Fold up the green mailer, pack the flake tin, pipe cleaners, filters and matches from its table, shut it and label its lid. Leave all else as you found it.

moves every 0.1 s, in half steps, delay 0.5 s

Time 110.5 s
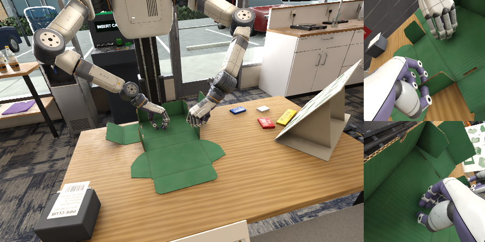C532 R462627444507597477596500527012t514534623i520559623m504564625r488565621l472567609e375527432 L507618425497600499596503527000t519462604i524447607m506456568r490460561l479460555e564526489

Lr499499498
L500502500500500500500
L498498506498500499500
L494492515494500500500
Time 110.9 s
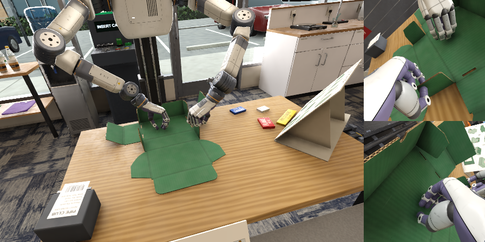C532 R462627444507597477596500527012t514534623i520559623m504564625r488565621l472567609e375527432 L507618425497600499596503527000t517461604i520447606m506456565r491459558l479459553e564526489

L492488525492500499500
L491486533491500496500
Rt501497501 L490488537491502496500t503488494i501513492r500499500
L487490542490502498500
L488494547488500497500e524470516
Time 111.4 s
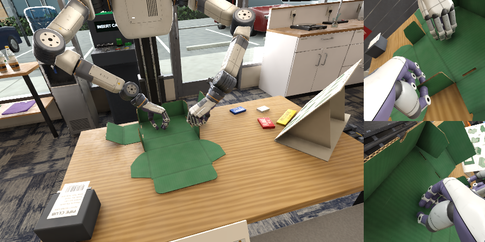C532 R462627444507597477596500527012t514534623i520559623m504564625r488565621l472567609e375527432 L507618426497600498596503527000t517461605i520447607m506455563r490458556l478458551e564526489

L486500551489500496500
L486506551489500496500
L486514552490502498500e513498520
Rt501498501 L484520552490502498500e514534546
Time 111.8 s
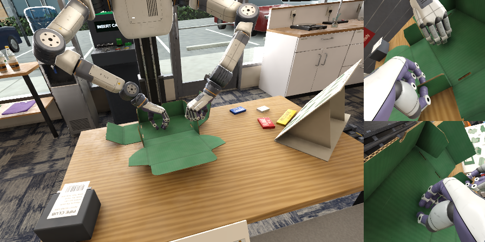C532 R462627444507597477596500527012t514534623i521559623m504564625r488565621l472567609e375527432 L506614431499600491596503527000t517461605i520447607m506455563r490458556l478458551e570522493

L487526549490500498500e511550558
L490530541490500498500e506550556
L491532533494500498500e501544546
L493528523e497532529
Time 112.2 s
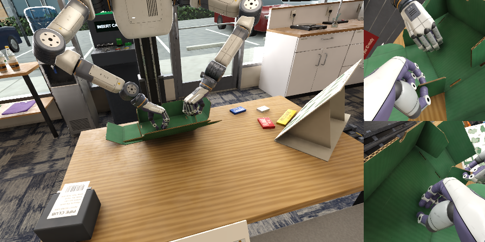C532 R462627444507597477596499527012t514534623i521559623m504564625r488565621l472567609e375527432 L503613440502598481596503527000t517461605i520447607m506455563r490457556l478458551e573515495

Rt501497501 L497522514500500500500e498520516
Le499510508
hold
hold
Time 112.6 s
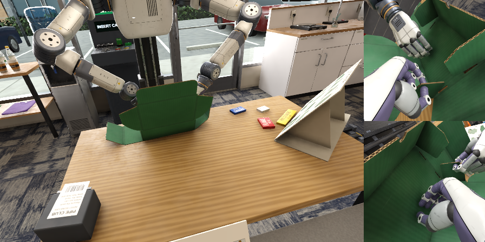C532 R462627444507597477596499527012t514534623i521559623m504564625r488565621l472567609e375527432 L501616449503596473597504526000t517461605i520447607m506455563r490457556l478458551e576523505

hold
R493498497t501496501i500507502m500501500r500501500l500501500
R493470497t501491502i500511503m500505501r500506500l500505500
R499434497t500487501i500513502m500510500r500510500l500510500 Lt503488494i502513491
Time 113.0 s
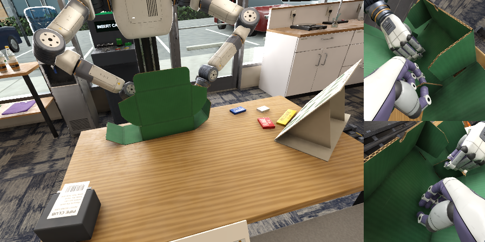C532 R462627444507597477596499527012t514534623i521559623m504564625r488565621l472567609e375527432 L499620453504596472597504526000t518461605i520447607m506455563r490457556l478458551e576527510

R499408497t500487501i500511501m500511500r500511500l500510500
R489402500498500499500r500507500l500507500
R476412501497500497500t500495500e459434494
R461442502489502489500e421480525
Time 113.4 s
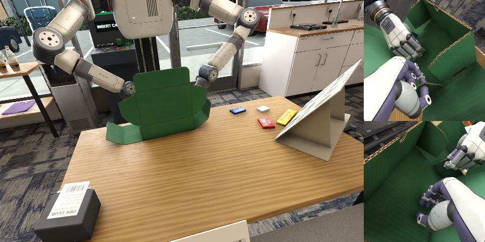C532 R461626444506597477596500527018t515532624i521564624m504565625r488565621l472568609e375526432 L499620453504596472597504526000t518461605i520447607m506455563r490457556l478458551e576527510

R446474500480504479500e389528561
R433494501475504475500e371550591
R431500500473504476500
R442510500476504480500
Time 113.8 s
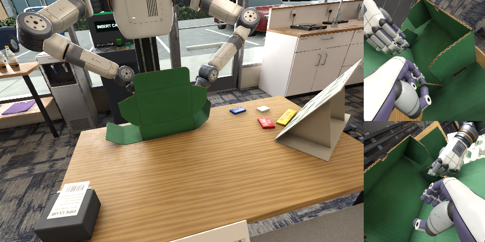C532 R459608444507597476596500527043t515518625i521576626m504576625r488577622l472578609e371514428 L499620453504596472597504526000t517461605i519447607m506455563r490457556l478458551e576527510

R455518499480502481500
R466526499483502484500
R477530499486502488500e471540568
R489530500488500491500e488540551
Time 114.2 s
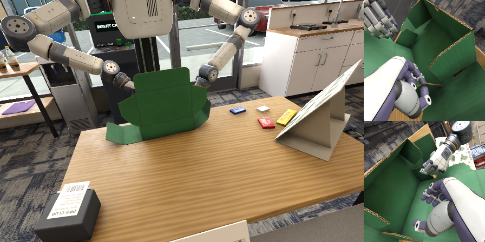C532 R448602443519591463596490525044t515517625i521576626m504577625r488577622l472579609e350515439 L499620453504596472597504526000t517461605i519447607m506455563r490457556l478458551e576527510

R500528500492500493500e496542548
R502530501492500493500
R504526501492500493500
R503528503492500493500
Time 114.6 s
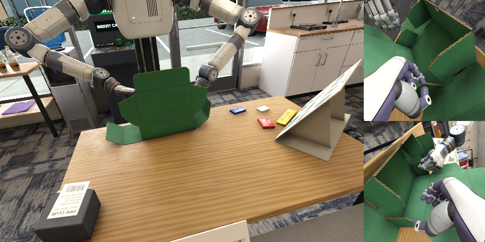C532 R440605443529581450595481525044t515517625i521576626m504577625r488577622l472579609e334525459 L499620453504596472597504526000t517461605i519447607m506455563r490457556l478458551e576527510

R500534500493502497500e513574619
R492546499e526572623
R493540497e532554592
R496528499e523532555
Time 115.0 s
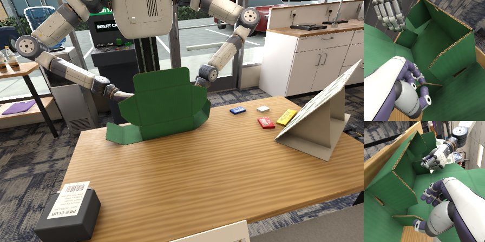C532 R439611443534576445594477526044t515517625i521576626m504577625r488577622l472579609e332533471 L499620453504596473597504526000t517461605i519447607m506455563r490457556l478458551e576527510

R500516496500500500500e515518521
R502512490
R503508486
R503506486
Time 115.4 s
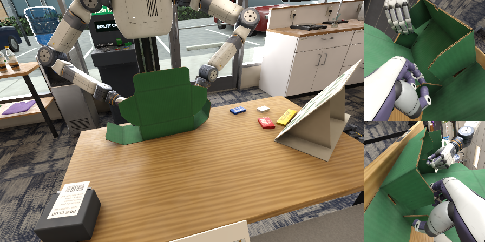C532 R439618443535574442593476527044t515517625i521576626m504577625r488577622l472579609e335547493 L499620453504596472597504526000t517461605i519447607m506455563r490457556l478458551e576527510

R504506489t500506500i500494500m500495500r500495500l500495500
R504506489
R504506489t500506500i500494500m500495500r500495500l500495500
R503506488t500505500i500493500m500495500r500495500l500495500
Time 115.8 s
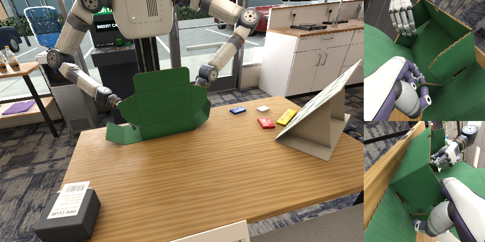C532 R439622442536574442593476527044t515517625i521576626m504577625r488577622l472579609e339553501 L499620453504596472597504526000t517461605i519447607m506455563r490457556l478458551e576527510

R504508489t500505500i500493500m500495500r500495500l500495500
R504508489i500493500m500495500r500495500l500495500
R504508489t500505500i500493500m500495500r500495500l501495500
R503508488t500505500i500493500m500495500r500495500l501495500
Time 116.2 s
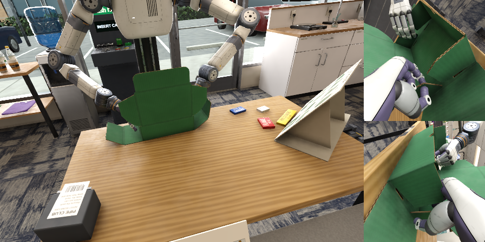C532 R439623440535574442593476527035t515522625i521571626m504572625r488573622l472574609e340554499 L499620453504596472597504526000t517461605i519447607m506455563r490457556l478458551e576527510

R502508490t500505500i500493500m500495500r500495500l500495500
R502504494t500505500i500493500m500495500r500495500l500495500
Rt500505500i500493500m500495500r500495500l500495500
Rt500505500i500494499m500495500r500495500l500495500
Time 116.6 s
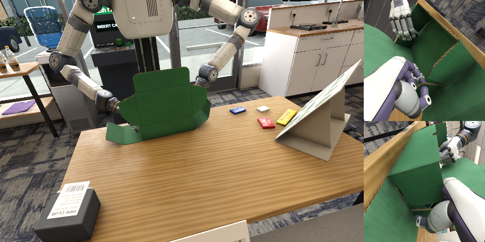C532 R440624438535574442593476527023t515527625i521564626m504567625r488567622l472569609e342555499 L499620453504596472597504526000t517461605i519447607m506455563r490457556l478458551e576527510

Rt500506500m500495500r500495500l500495500
Rt500501500m500495500r500495500l500500499
Rt500500499m500495500r500495500l500501500 Lt504488494i503513490
Rt500505499m500499500r500499499l501498500
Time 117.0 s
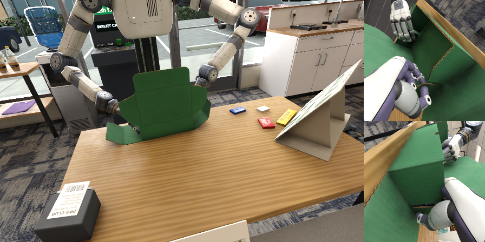C532 R440625436535574443593476527010t515533625i521555626m504561625r488561622l472563609e343556498 L499620453504596472597504526000t517461605i519447607m506455563r490457556l478458551e576527510

Rt501513497i500496499m500499499r500497499l500499500
Rt501519494i500493497m500498498r500497499l500498500
Rt502520493i499491497m500497498r500497499l500497499
Rt502519493i499490496m500495498r501495498
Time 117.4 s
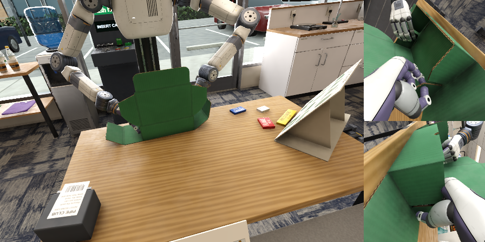C532 R440625436535574442593476527003t515535625i521551625m504555626r488556622l472561609e343556498 L499620453504596472597504526000t517461605i519447607m506455563r490457556l478458551e576527510

Rl501497499
hold
Rm501496498
L500500500
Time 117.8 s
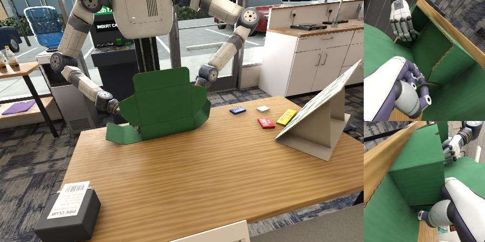C532 R440625436535574442593476527000t515537625i521550625m504554625r487556623l472561610e343556498 L499620453504596472597504526000t518461605i519447607m506455563r490457556l478458551e576527510

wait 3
Lt503492497i502509494
Lt501498500i501502499
R500502500 Lt500502500i500499500
Lt500504500i500496500
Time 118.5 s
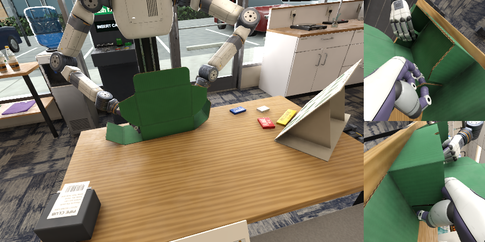C532 R440625436535574442593477527000t515537625i521549625m504553625r487556622l473561609e343556498 L499620453504596473597504526000t518461606i519447607m506455563r490457556l478458551e576527510

Lt500507500i499491500m500500501r500500501l500500501
Lt500509502i499490500m500501505r500501502
L499500497t500505501i499493500m500500506r500502506l501502505
Lm500500506r500501504l500501503
L500494500t500504499i499496500m500500506
L499472508t499504500m500501505r500500502l501502503
L500446517m500500504l501501504
L506420524497500501500m500500502r500500502l501501503
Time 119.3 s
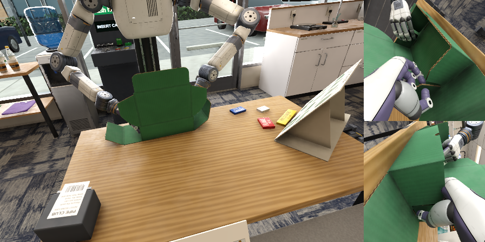C532 R440625436535574442593476527000t515538625i522550625m504553625r488556622l472560609e343556498 L500620453504596473597503526003t518466606i519441607m506456563r490458557l478458552e576527510

L514404529495498502500r500500502l500500502
L526400532490498503500r500500502
L532408532488498504500r500500502
L527428524490498503500
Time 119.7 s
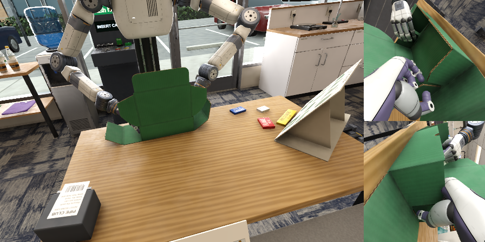C532 R440625436535574442593476527000t515538625i522550625m504553625r488556622l472560609e343556498 L499618453504596473597503525013t518473606i518434607m506456572r490459561l478460556e576526511

L519452516493498501500r500501501
Rt503519493i498489495m500497498l501499500 L508478507
L502494501499500502500
hold
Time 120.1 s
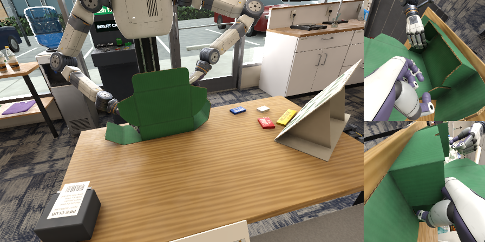C532 R440625436535574442593476527000t515538625i522550625m504553625r488556622l472560609e343556498 L502599459503595469596506526014t517474607i517433607m506456574r490459564l479461559e583517522

hold
Li500499501
Lt501503506i499494508m499500507r500500502
L500500500t501515515i500481516m498492527r499500518l501502509
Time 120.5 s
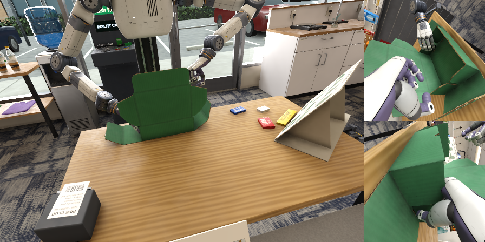C532 R440625436535574442593476527000t515538625i521550625m504553625r488555622l472560609e343556498 L507587463502593463596508527014t517474607i517433607m506456574r490460566l479461559e587510532

Lt501528517i501469516m498467546r497481546l500496531
Lt498532511i504469508m498444543r497450553l496469547
Lt498524503i504481501m499450524r498435537l492439536
Lt498512499m501466506r500455513l493440514
Rm500498499 Lt499505499m500485500r501476500l498465497
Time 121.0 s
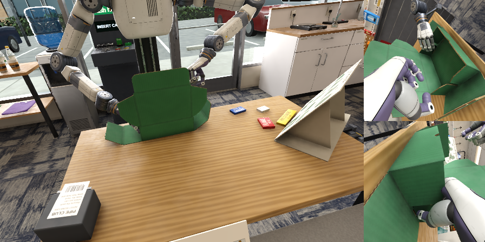C532 R440625436535574442593476527000t515538625i520550625m504553625r488556622l473560609e343556498 L506588463502593463596509527016t517474608i517431610m506457575r490460566l479461559e587509532

Li501499500r500491498l500488495
Ll500494497
R503502499 L506502502t500487501i500514501m500511499r500509499l500510504
L517504505502502505500t500488501i500512501r500512500l500510504
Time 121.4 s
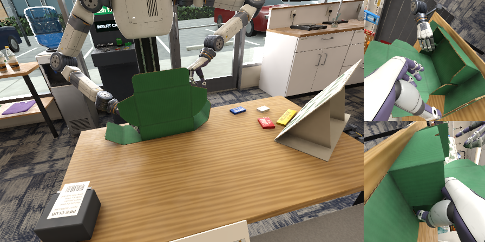C532 R440625436535574442593476527000t515538625i520550625m504553625r488556622l473560609e343556498 L507588463502593463596509527090t516507624i520396625m504409626r487419622l474435608e587509532

L526504504503502508500t500485501i500513500m500511500r500512500l500510505
L529504503503502508500t499488500i500510499m500512500r500512500l500513501e507464499
L528506505503502508500t499488500i500512500m500513500r500512500
L532504502501500507500t500488500i500513500m500512500r500512500l500511500
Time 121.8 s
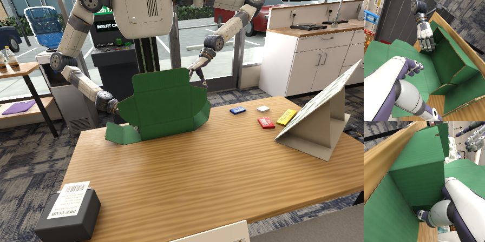C532 R440625436535574442593476527000t515538625i520550625m504554625r488556622l473560609e343556498 L506588463502593463596509527096t515512623i521394624m504394626r488394622l472398604e587509532

L533506503501500509500t500489500i500513500m500512500r500512500l500508499
Rr500495498l499499500 L535506505503502510500t500490500i500511500m500512500r500512500l500504500
L538506509504502512500t500491500i500505500m500510500r500505500l500504500
L542506508504504512500t500497500i500504500m500505500r500505500
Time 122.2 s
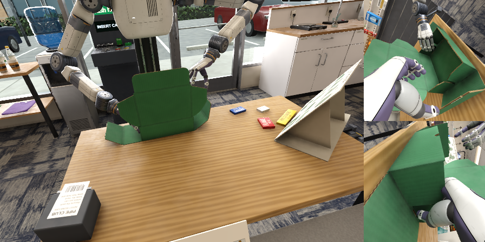C532 R440625436535574442593476527000t515538625i520550625m504554625r488555622l473560609e343556498 L511588464497594465596513526072t515496625i521410625m504408625r488408622l472413610e588504532

Rt504518494i500488495r501495498l500498499 L545510507503504514500t500497500m500503500r500503500
L545512505505502515500t500496499i500504500
L541514506505502515500t500499500i501500500m501500500
L537518504505504515500t500499500i500499500m500501500
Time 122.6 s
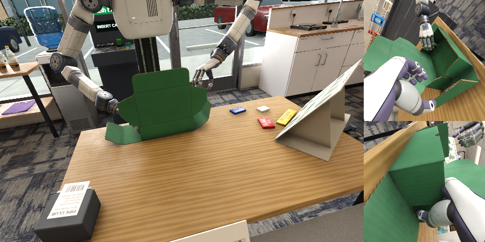C532 R440625436535574442593476527000t515538625i520550625m504554625r487555622l473560609e343556498 L518590465491594466595518526042t515482625i521426625m504424625r488424622l472426609e589502537

L531522504502504516500i500499500m500500501
L525524503500502515500m499500500
L519528501500502515500
L515530500500502515500e491538494
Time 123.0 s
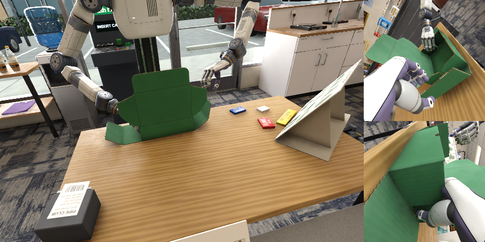C532 R440625436535574442593476527000t515538625i521550625m504554625r487555622l472560609e343556498 L527591467481593469593527524032t515477624i521430625m504430625r488429622l472427609e588504543

L511532500500502515500e489544496
L506536502502502516500e486548492
L503538499500502515500e485548490
L501540498500502515500e481552488
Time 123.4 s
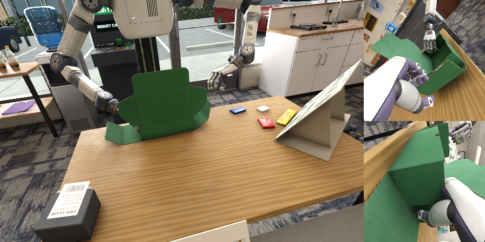C532 R441625436535574442593476527000t515538625i521550625m504554625r487555622l472560609e343556498 L533595469470591471590537523031t515476624i521430625m504430626r488429622l472427609e587507543

L501538498500502515500e478554489
L501538498500502515500e475556488
L502538501500502515500e474554490
Rt502518493i498487494m500499500l501499500 L502534501501502513500e472552489
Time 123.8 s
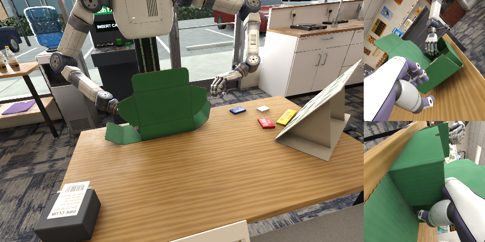C532 R440625436535574442593476527000t515538625i521550625m504554625r487555622l472559609e343556498 L535602469459587472585548521031t515476624i521430625m503430625r488430622l472427609e585516541

L500524500501502509500e480538492
L498512499
hold
L501500498500500500500
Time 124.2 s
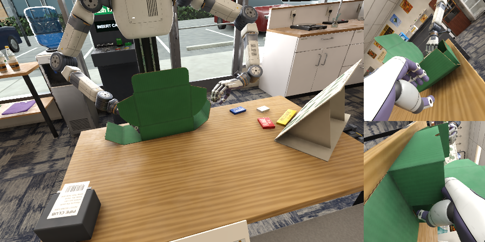C532 R440625436535574442593476527000t515538625i521550625m504554625r487555622l472559609e343556498 L535610469448581473579557520031t515476624i521430625m503430625r488430622l472427609e581527539

hold
hold
R500504500503500499500t504526489i500483492m500496498r501494497 L475508492501502513500e478534491
R499506502504502500500t505531485i500480490m500494497r501493497 L454512486500504522500e460556486
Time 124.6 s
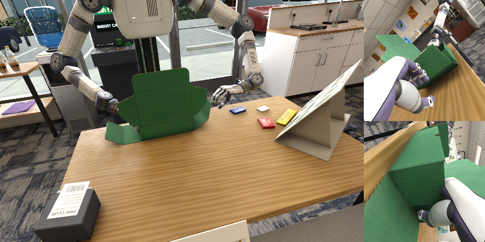C532 R441625436535574442593476527000t515538625i519550625m504554625r487555622l473560609e343556498 L535615469442577474575563519031t515476624i521430625m503430625r488430622l472427609e577535537

R499506502504502501500t506532485i499479490 L449500486500504517500e468544498
Rl500498500 L458480487e488516513
Rm501495498 L461470491e498502521
Rl499498500 L461466491e499500523
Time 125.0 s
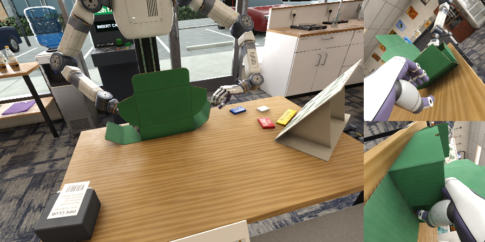C532 R440625436535574442593476527000t515538625i519550625m504554625r487555622l473560609e343556498 L535615469442577474575563519031t515476624i521430625m503430625r488430622l472427609e576535537

L455468489m501500500e493508523
L451470487t500502500i500499500m501499500r500499500l500499500e487516521
Ri497479489l500498499 L448478486e483520515
L448484486t500504500i500495500m500496500r500496500l500496500e481522510
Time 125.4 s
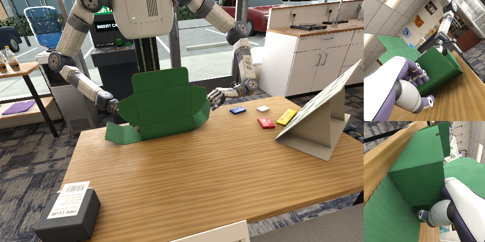C532 R440625436534575444594477526000t515539624i521550625m503553625r487555622l473560609e342555496 L525614466433570475568571518031t515476624i521430625m503430625r488430622l472427609e571543537

L449492486
L451498487t500503500i500493500m500496500r500496500l500496500
L451504487i500494500
L455508489501500498500t500503500i500494500m500498500r500498500l500498500
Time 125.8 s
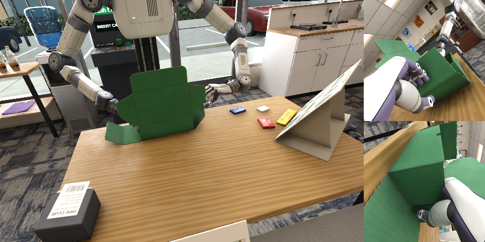C532 R440625436534575443594477526000t515539625i521550625m504553625r487555622l472559610e342555496 L516607464433570475568571517031t515476624i521431625m504430625r488429622l472427609e570545542

L461508491505500487500i500495501
L471506493508500475500t500503500i500496501m500498500r500497500l500497500
L481508494509500467500i500499500m500497500r500498500
L484510496509500462500i500502500
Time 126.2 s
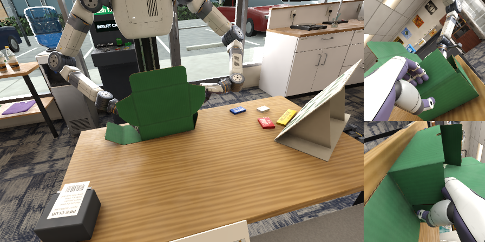C532 R440625436534575443594477526000t515539625i522550625m504553625r487554621l473558609e342555496 L506605461433570475568571517039t515480624i521427625m504426625r488426622l472424609e566549542

L489512496509500462500m500497501e530466469
L489514496509500462500i500502500e527464459
L491514496510500463500
L488512497510500463500
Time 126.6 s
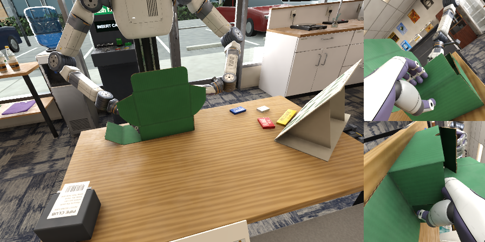C532 R440625436534575443594477526000t515538625i522550625m504553625r487554622l473559609e342555496 L498607459440577478574564520046t514483624i521420626m504425625r488423622l472421609e566549540

L490514498510500465500m499500500
L493516497509500467500t501498500i500501500r500505500l500505500
L494516498507500471500t501494499i500503499m500502499l500506500
L497516497506500474500t501492499i500504499
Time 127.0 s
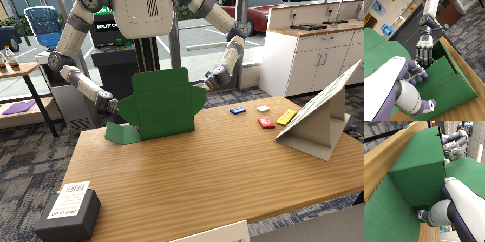C532 R440625436534575443594477526000t515538625i522549625m504553625r487554622l473559609e342555496 L496609459460590482587544522047t514484624i521421626m504422625r488422622l472419609e571543534

Lt500501500i500501500m501502500r500498500l500498500
Rt507532484l500499500
L500502500501500498500t499505501
Lt500502500i500499501m500501500
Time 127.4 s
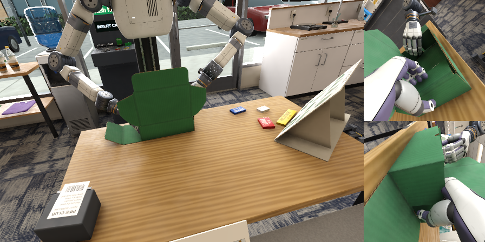C532 R440625436534575443594477526000t515538625i522549625m504553625r487555622l473559609e342555496 L495613458487599490596516525047t515484624i521422625m504421625r488423622l472420609e573538524

Lr500499500
Ri497478488m500496498 L501504498t500498500i500501500r500505500l501505500
L501512496497498497500t501493499i500503499
L501520492491496494500t501491499i500504499m500502500
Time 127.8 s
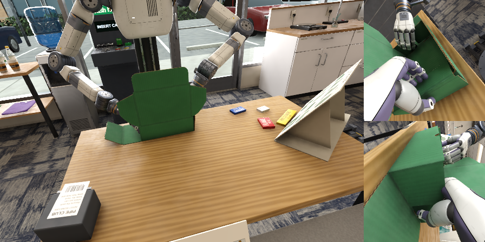C532 R440625436534575443594477526000t515538625i522550625m504553625r487555622l473559609e342555496 L495615458498600492597504525043t515481624i521424625m504423625r488425622l472422610e572539521

L503524493483496500500
L504526495473496502500i500504500m500502500r500501500l500501500
L505526498470498505500t500496500i500504500m500502500r500502500l500502500
L503524497467498506500i500504500m500502500
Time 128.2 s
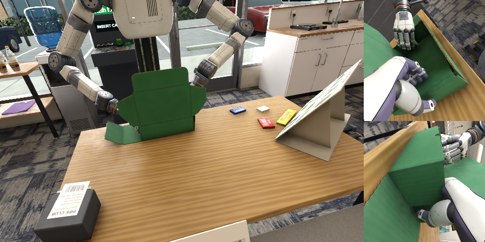C532 R440625436534575443594477526000t515539625i521550625m504553625r487555622l473559609e342555496 L495615458498600492597504525045t515483624i521423626m504423625r488424622l472422610e572539521

L506524496470498505500t500496500i500504500m500502500r500502500l500502500
L506522496475496503500t500494499i500505499m500503499r500502500l500503500
L506516496481498503500t500493498i500506499m500503499r500503500
L508510497487498506500t500493499i500507499m500503500r500502499l500503500
